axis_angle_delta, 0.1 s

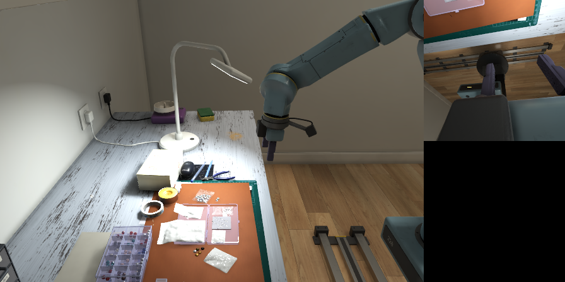R 515 -120 165, 8 1 -100, 6 -100 0, 67. Camera 628 643 593, 5 -89 -45, -100 -4 -3

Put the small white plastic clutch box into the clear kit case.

position: 4.3 1.6 -2.8; rotation: -0.01 -0.75 0.67 1.5; gripper: 6.2
